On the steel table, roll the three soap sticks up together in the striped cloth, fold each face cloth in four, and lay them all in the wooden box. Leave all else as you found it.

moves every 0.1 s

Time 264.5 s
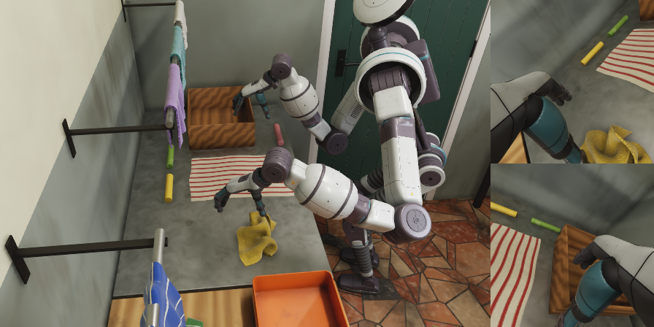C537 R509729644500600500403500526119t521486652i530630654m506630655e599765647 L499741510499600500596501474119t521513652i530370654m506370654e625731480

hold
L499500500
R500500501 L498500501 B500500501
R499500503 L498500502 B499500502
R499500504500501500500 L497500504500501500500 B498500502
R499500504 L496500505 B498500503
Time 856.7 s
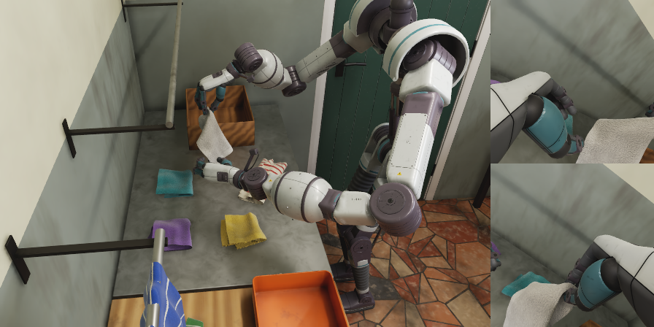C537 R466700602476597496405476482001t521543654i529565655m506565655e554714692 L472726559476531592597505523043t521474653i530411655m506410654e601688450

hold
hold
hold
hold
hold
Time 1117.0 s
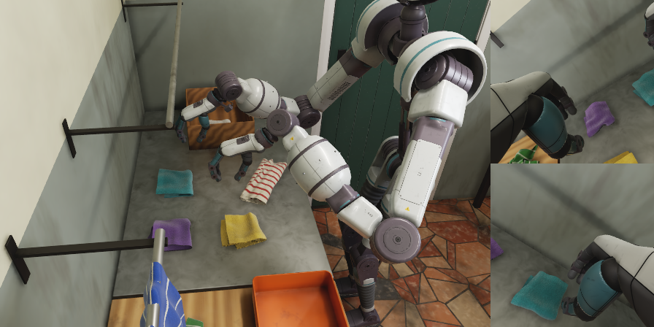C537 R451722585485599499402485490038t522529653i530587654m506587654e565729646 L489706512475597497596525511042t521473653i530411655m506410654e600705438

R498516498t500507499i500495499m500497499 L503497470500497500500
R499518498t500500501i500499500m500499500 L504497467500497500500
R498520498i500501500m500501500 L505497465500497501500
R498520498t500496501 L505496464500497501500e523481478
R498520498 L505497463500497500500
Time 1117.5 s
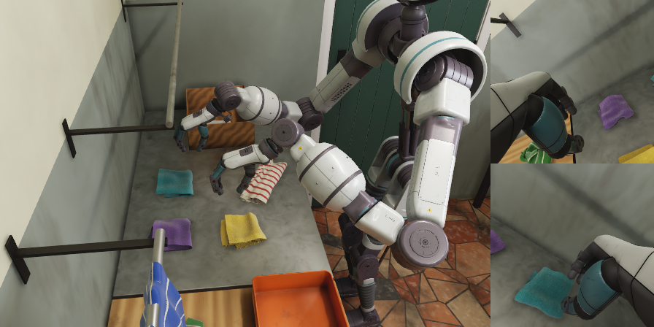C537 R450732584485599498402485490037t521529654i530586654m506587654e568731646 L491704494474597495595526516042t521473653i530411655m506410654e610698428

R498520498 L504497463500497500500
R498521498 L504499466500497500500
R498519499 L505498468
R498517499 L505497468500498500500
R498518499 L506497467500497500500
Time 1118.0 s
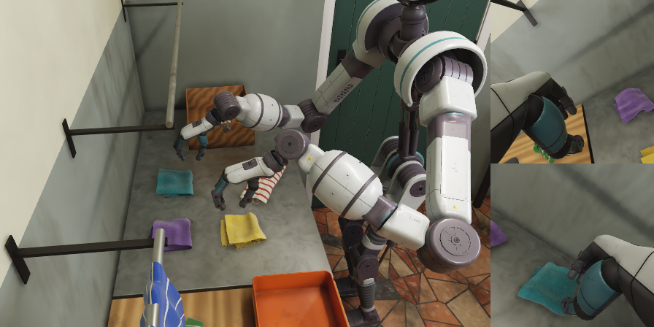C537 R449742583485599498402485490038t521529654i530587654m506587654e572733645 L493703476475597494594526520042t521473653i530411655m506410654e622688419

R498520498 L507498467500497500500
R498520498 L507498467500498500500e523474484
R498520498 L507498467500498500500e523472484
R498519498 L508498468500497500500
R499518499 L508499471
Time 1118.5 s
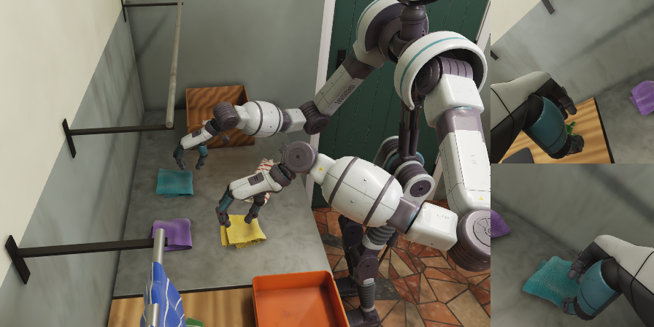C537 R448752582485599499402485490038t521529654i530587654m506587654e574734645 L497703459475597494594525525042t521473653i530411655m506410654e634675411

R499515499 L506498475500498500500
R498511499 L505498480
R499509500 L504500486
R500504500 L502500492
R500502500
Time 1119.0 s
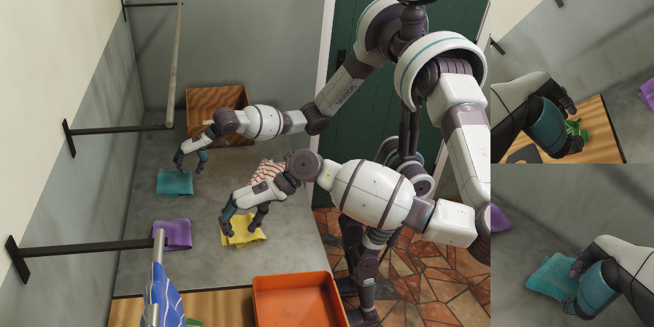C537 R447757582485599498402485490038t521529654i530587654m506587654e576735644 L499702451475597493593525526042t521473653i530411655m506410654e640666408

hold
hold
R499502500
R497505499
R496508499
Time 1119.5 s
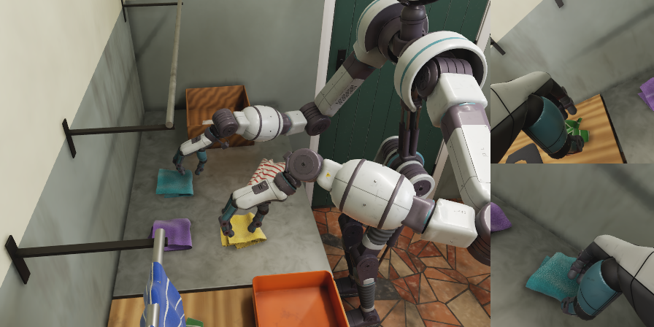C537 R446758582485599498402485490038t521529654i530587654m506587654e576735644 L499702451475597493593525526042t521473653i530411655m506410654e640666408

R495509499
R495510499
R495511498
R496511499
R496510499e498499501
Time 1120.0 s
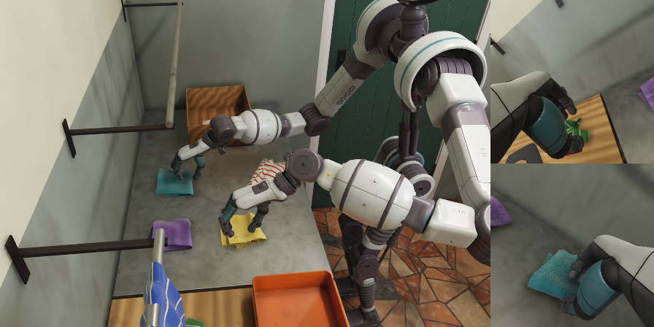C537 R444764581485599498402485490038t521529654i530587654m506587654e575735642 L499702451475597493593525526042t521473653i530411655m506410654e640666408

R497510499e497498505
R498510500e496497508
R498510500e496496509
R498509500e496496508
R499508499e498498505
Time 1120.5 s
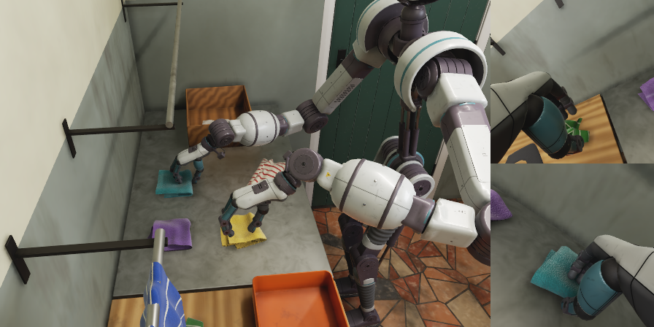C537 R443768581484599499402484490037t521529654i530586654m506587654e573733646 L499702451475597493593526526042t521473653i530411655m506410654e640666408

R500508500i500501501m500501501
hold
R500506500
hold
Ri500502500
Rt500502500i500498500m500499501
Rt500506500i500495500m500496500
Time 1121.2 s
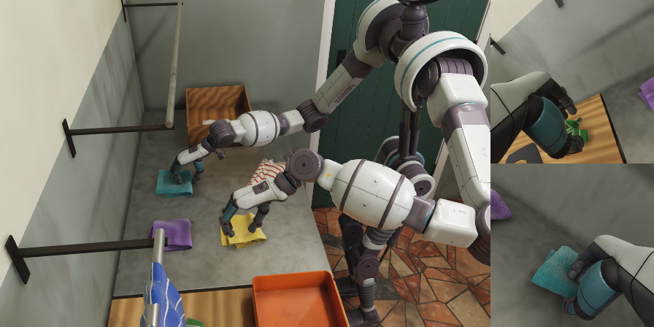C537 R443769581484599498402484490037t521529653i530586655m506587654e573733646 L500702451476597493593525526042t521473653i530411655m506410654e640666408

Rm500495500
Rt500505500i500494500m500495500
Rt500505500i500493500m500495500
Rt500505500i500493500m500501500
Rt500505500i500498499m500501500
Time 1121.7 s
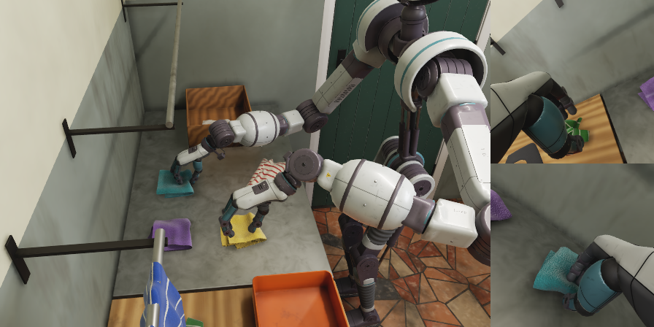C537 R442769580483599498402483490025t522536654i529581656m506583654e573733646 L500702451475597493593525526042t521473653i530411655m506410654e640666408

Rt500506500
Rt500507499
Rt500507499
Rt500507499i500498499
Rt500502499
Rt501510497i500492498m500497499
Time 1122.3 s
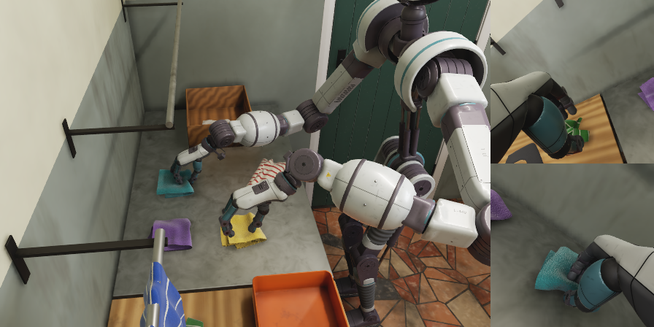C537 R443769581483599498402483490022t522541654i530583655m506584654e573733646 L500702451475597493593525526042t521473653i530411655m506410654e640666408

Rt502518494i500486497m500494499
Rt502524492i500483496m500492498
hold
hold
Ri500486496m501495499
hold
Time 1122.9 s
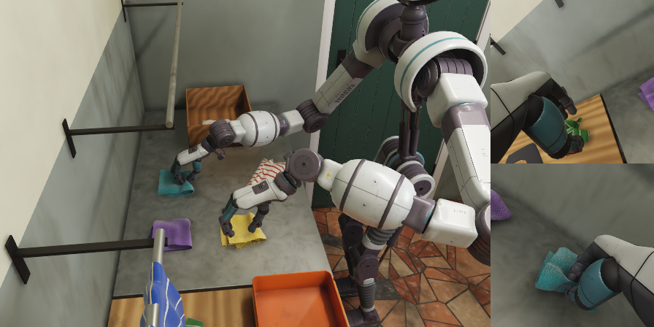C537 R442769581483599498402483490007t523551651i530578654m506580653e573733646 L500702451475597493593525526042t521473653i530411655m506410654e640666408

Rt501515494
Rm500494498
hold
R500504500
R499501500t500516494
R498498500
R497495500500500498500i499486495
R496492499
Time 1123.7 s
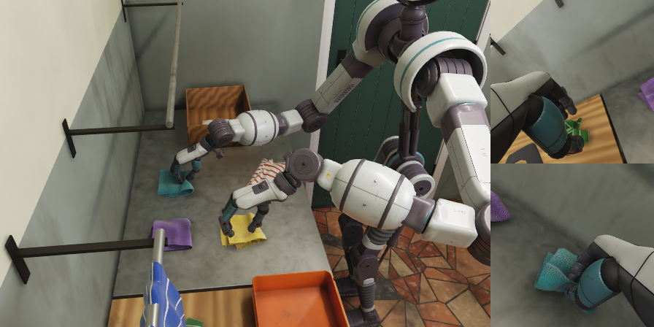C537 R442767581485599498402485490007t523551651i530578654m506579653e571733646 L499702451475597493593525526042t521473653i530411655m506410654e640666408

R496489499
R497488500501500499500
R497487500
R498487500
R499486500
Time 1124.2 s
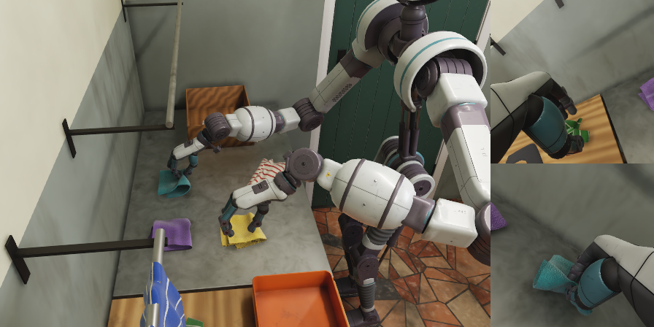C537 R440761580486599499401486490007t523551651i529577654m506579653e568731645 L499702451475597493593526526042t521473653i530411655m506410654e640666408

R499485501
R500483502
R500481503
R500478504
R500476506
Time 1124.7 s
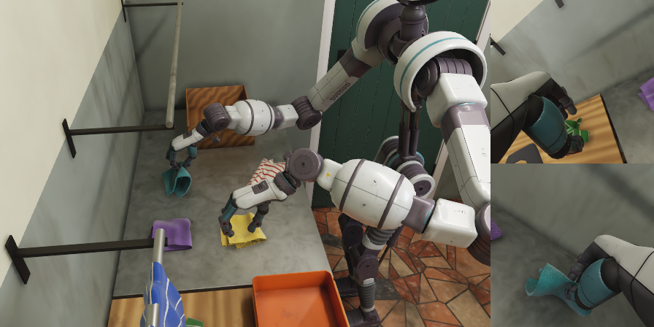C537 R439750581486599499402486490007t523551651i529577654m506579653e566729646 L499702451475597493593526526042t521473653i530411655m506410654e640666408

R500475507
R500474507e492492508
R500474506
R500475507
R500478507
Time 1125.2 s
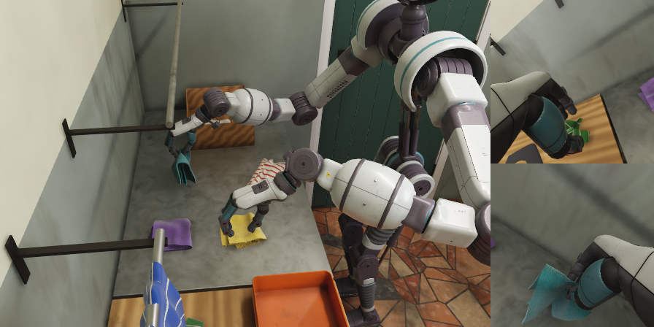C537 R440737585486599499401486490007t523551651i529577654m506579653e562725649 L499702451475597493593525526042t521473653i530411655m506410654e640666408

R500479506
R499481505
R500486504
R500491503
R500496501
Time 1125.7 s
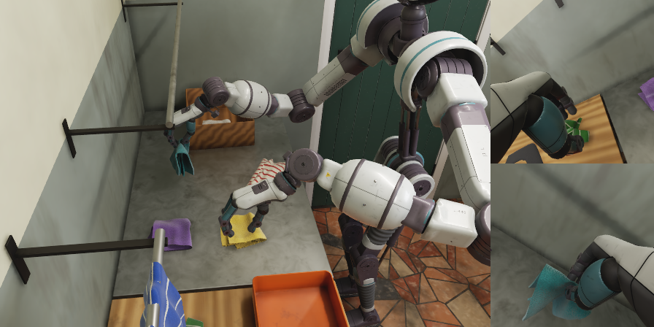C537 R439728588486599499401486490007t523551651i529577654m506579653e559723651 L499702451475597493593525526042t521473653i530411655m506410654e640666408

hold
R500500500
hold
hold
hold
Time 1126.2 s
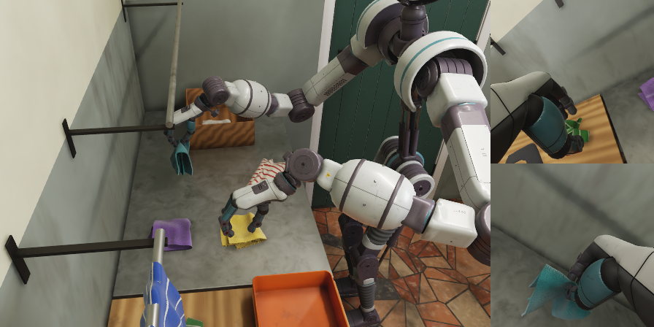C537 R439728588486599499401486490007t523551651i529577654m506579653e559723651 L499702451475597493593525526042t521473653i530411655m506410654e640666408

hold
hold
hold
hold
hold
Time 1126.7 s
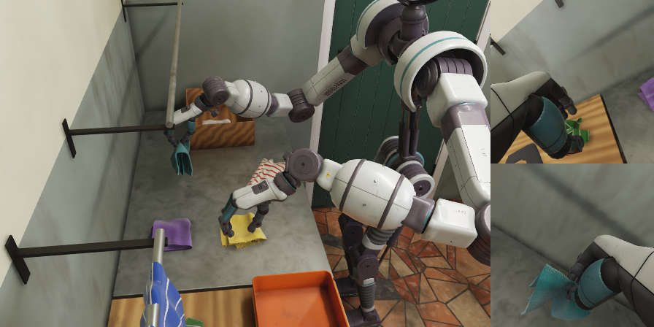C537 R439728588486599499401486490007t523551651i529577654m506579653e559723651 L499702451475597493593525526042t521473653i530411655m506410654e640666408

hold
hold
hold
hold
hold
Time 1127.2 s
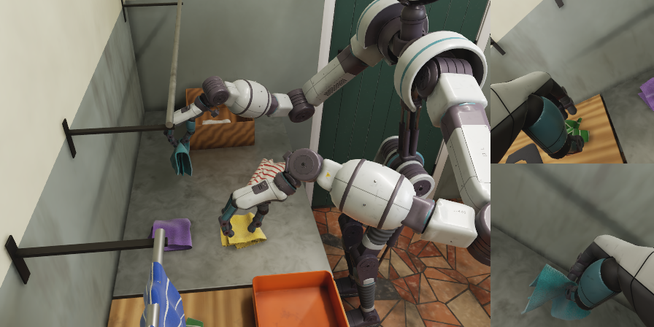C537 R439728588486599499401486490007t523551651i529577654m506579653e559723651 L499702451475597493593525526042t521473653i530411655m506410654e640666408

hold
hold
hold
hold
hold
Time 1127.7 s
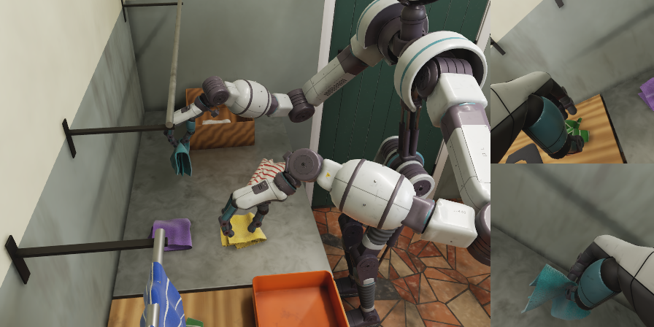C537 R439728588486599499401486490007t523551651i529577654m506579653e559723651 L499702451475597493593525526042t521473653i530411655m506410654e640666408

hold
hold
hold
hold
hold
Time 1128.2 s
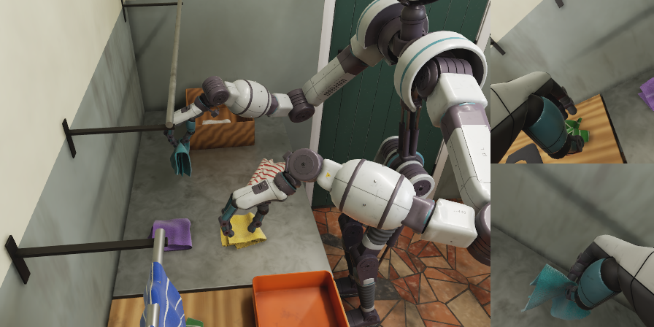C537 R439728588486599499401486490007t523551651i529577654m506579653e559723651 L499702451475597493593525526042t521473653i530411655m506410654e640666408

hold
hold
hold
hold
hold
hold
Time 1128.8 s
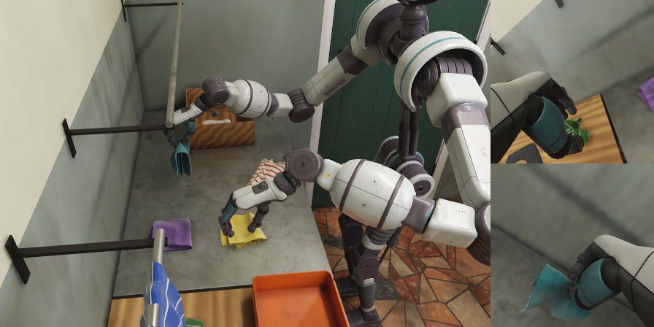C537 R439728588486599499401486490007t523551651i529577654m506579653e559723651 L499702451475597493593525526042t521473653i530411655m506410654e640666408

R504495506
R507490512
R510486519
R512484523499500501500
R514482527
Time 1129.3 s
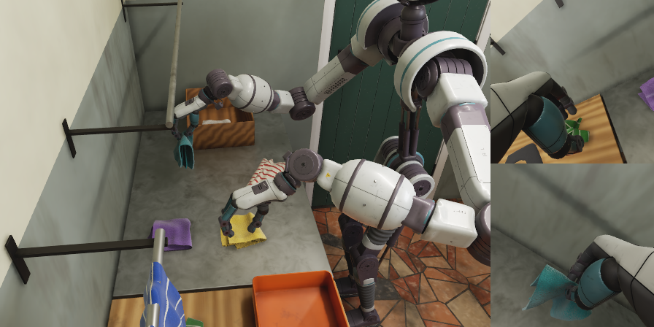C537 R443722595485599499402485490007t523551651i529577654m506579653e561723656 L499702451475597493593525526042t521473653i530411655m506410654e640666408

R515480531
R515478534
R515479536500500501500
R515480538
R515480540
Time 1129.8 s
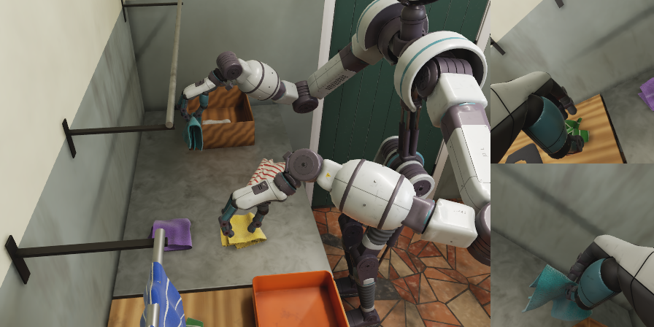C537 R451712613483599498402483490007t523551651i529577654m506579653e567722670 L499702451475597493593525526042t521473653i530411655m506410654e640666408

R514481541e511491532
R513484541500500500500
R511486541
R509490541
R506494540
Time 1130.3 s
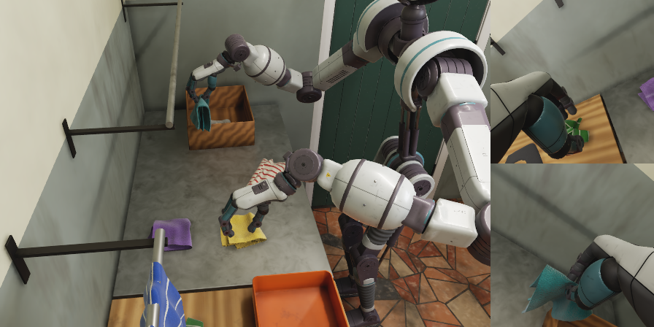C537 R458703634483599498402483490007t523551651i529577654m506579653e574718686 L499702451475597493593525526042t521473653i530411655m506410654e640666408

R504497540
R502500542
R501500545
R502501548
R501500551
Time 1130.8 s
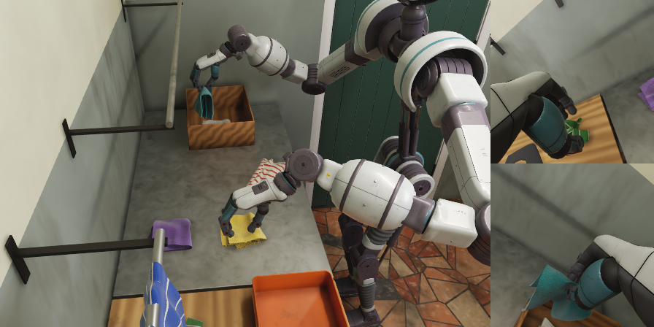C537 R459703657483599498402483490007t523551651i529577654m506579653e583714698 L499702451475597493593525526042t521473653i530411655m506410654e640666408

R501501552
R500500552
R500501551
R499501550
R499502546
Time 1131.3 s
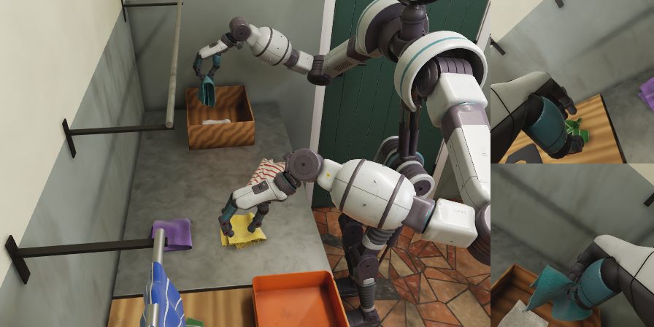C537 R459703684483599498402483490007t523551651i529577654m506579653e591708709 L499702451475597493593526526042t521473653i530411655m506410654e640666408

R499501543e508494510
R499501537
R499502532
R499502525501501501500
R498506519
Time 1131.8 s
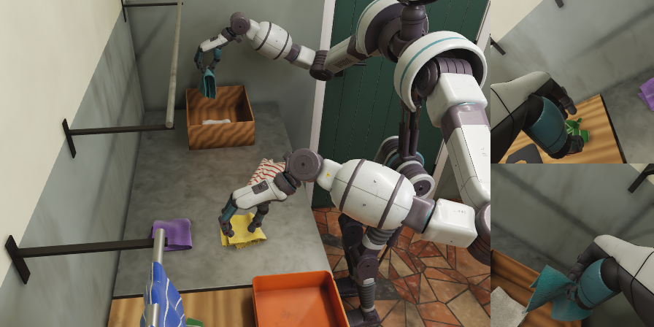C537 R458704703483599498402483490007t523551651i529577654m506579653e594705714 L499702451475597493593525526042t521473653i530411655m506410654e640666408

R498515514
R497525511500500501500
R496533510500500502500
R496536509500500502500
R497531506500500502500
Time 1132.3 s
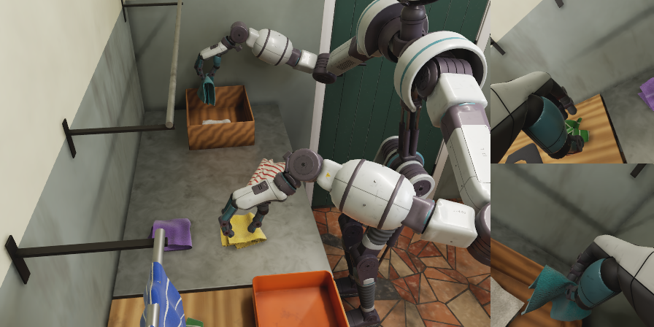C537 R456717710481598498402481491007t523551651i529577654m506579653e597709712 L499702451475597493593525526042t521473653i530411655m506410654e640666408

R498525504500500502500
R499513501
R500504500
hold
hold
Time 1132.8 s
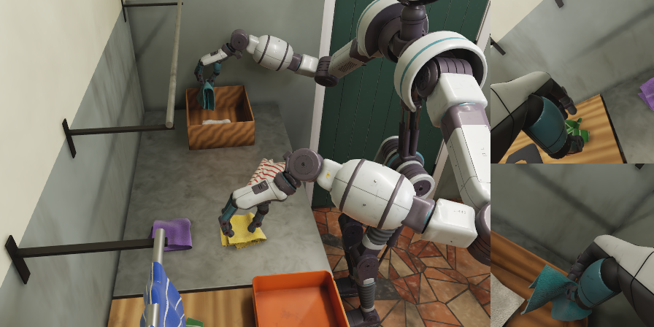C537 R456724710479598498403479491007t523551651i529577654m506579654e599711710 L499702451475597493593525526042t521473653i530411655m506410654e640666408

hold
hold
R500500500
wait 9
R498503500500500501500
R496507500
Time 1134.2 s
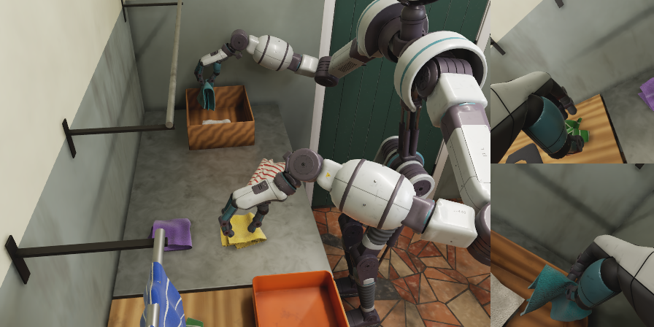C537 R456724711479598498403479491007t523551651i529577654m506579654e599711710 L499702451475597493593525526042t521473653i530411655m506410654e640666408

R494511500500500502500
R492512500500500503500
R492514499
R492515499500500503500
R492514499500500503500
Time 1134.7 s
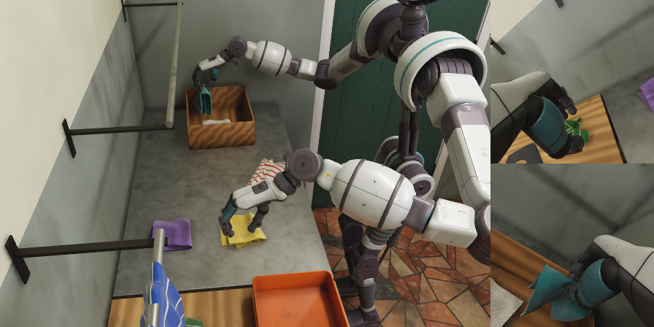C537 R452731710475597498404475491007t523551651i529577654m506579654e598714707 L499702451475597493593525526042t521473653i530411655m506410654e640666408

R492514500500500503500
R492512500500500503500
R494512499e498507491
R494511499500500502500
R494510500500500503500
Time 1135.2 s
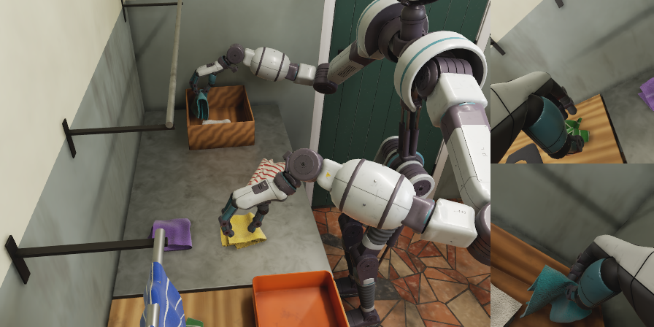C537 R448738710472596498405472491007t523551651i529577654m506579654e597717703 L499702451475597493593525526042t521473653i530411655m506410654e640666408

R495509500
R497507500500500502500
hold
hold
hold
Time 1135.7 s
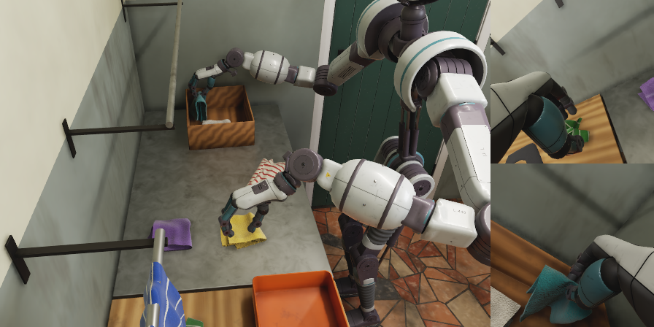C537 R446740710469595497405469491006t523552651i529577654m506579654e597718701 L499702451475597493593525526042t521473653i530411655m506410654e640666408

hold
hold
hold
hold
hold
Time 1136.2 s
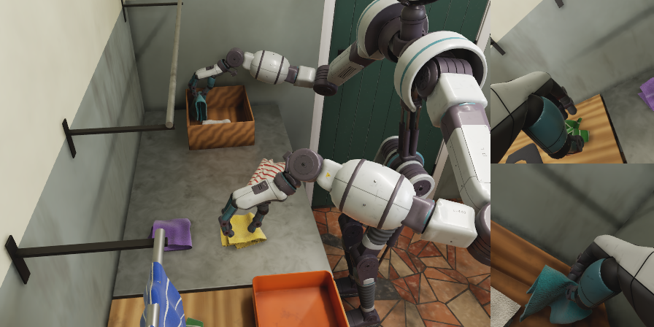C537 R446740710469595498405469491006t523552651i529577654m506579654e597718701 L499702451475597493593525526042t521473653i530411655m506410654e640666408

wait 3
R500501500
R498502500
R496504499500500499500
R495506499
R495509500500500499500
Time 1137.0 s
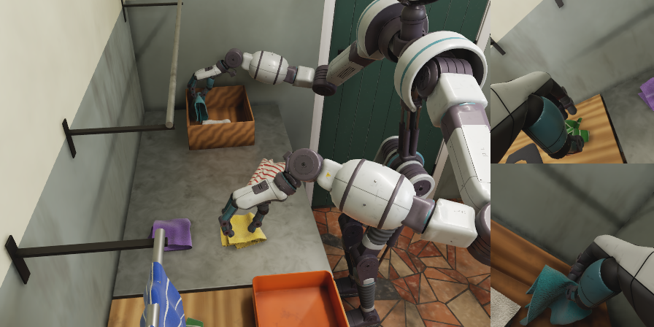C537 R445742710470595498405470491007t523552651i529577654m506579654e595718701 L499702451475597493593525526042t521473653i530411655m506410654e640666408

R498511501500500498500
R501510500500500498500
R505507501
R509503501
R513499502
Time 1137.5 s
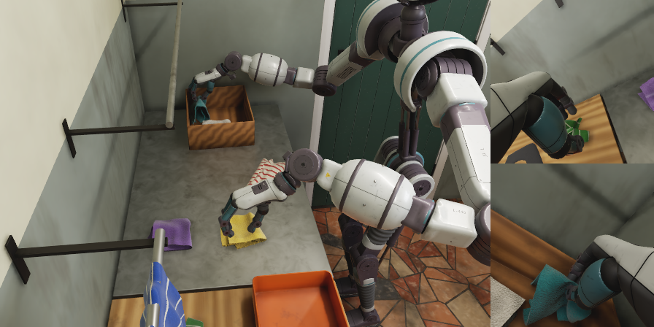C537 R446746710472596497404472491007t523551651i529577654m506579654e596719701 L499702451475597493593525526042t521473653i530411655m506410654e640666408

R516499501
R515500501
R514501502500500499500
R514502502
R514503501500499498500
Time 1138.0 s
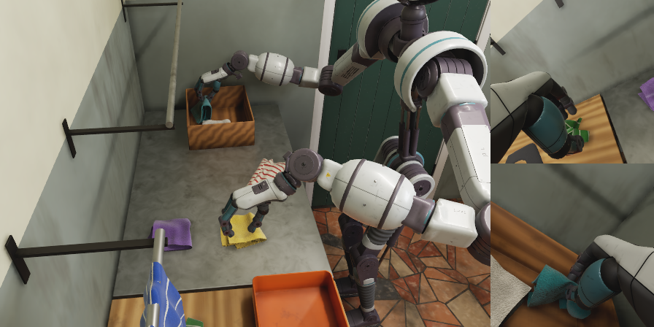C537 R454746711473596498404473491007t523551651i529577654m506579654e604719703 L499702451475597493593525526042t521473653i530411655m506410654e640666408

R513504501500499498500
R513504502500500497500
R512505501500500497500
R512505501500500497500
R512508501500500497500
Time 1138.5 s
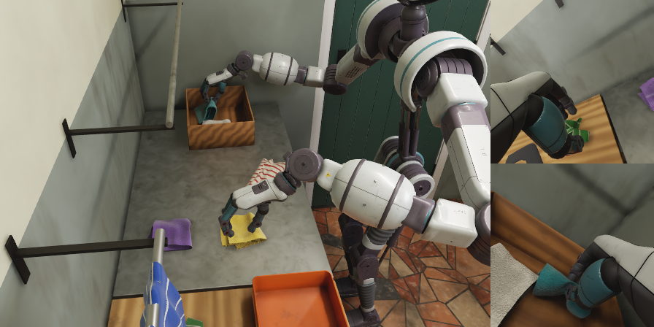C537 R461749712478597498403477490007t523551651i529577654m506579654e609719705 L499702451475597493593525526042t521473653i530411655m506410654e640666408

R511508502500500497500
R511509501500500497500
R510509501501500497500
R509509501501500497500
R508509501500500497500
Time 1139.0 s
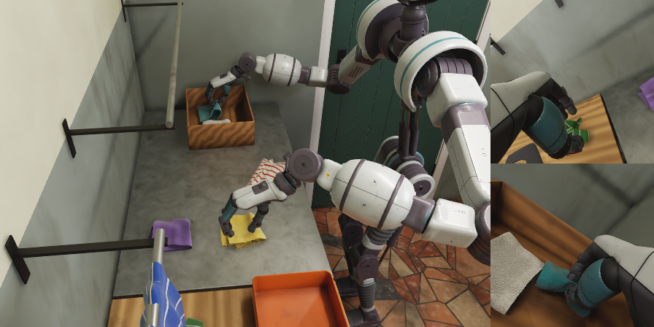C537 R467753712483598499402482490007t523551651i529577654m506579653e612719706 L499702451475597493593525526042t521473653i530411655m506410654e640666408

R508510500500500497500
R508511501500500497500
R507511501500500497500
R507511501e503503497
R506510500500500498500
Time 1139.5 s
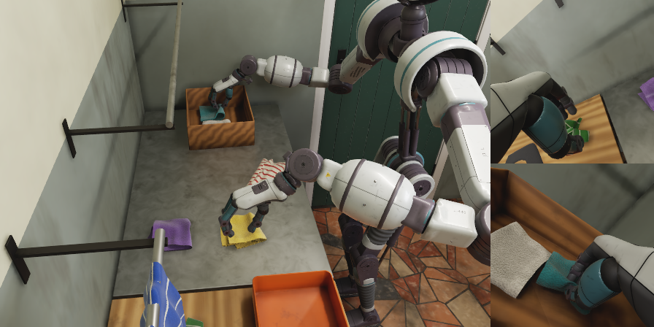C537 R471759713487599499401487490007t523551651i529577654m506579653e615720706 L499702451475597493593525526042t521473653i530411655m506410654e640666408

R505509500501500498500
R504507500
R503505500500500499500
hold
R500501501
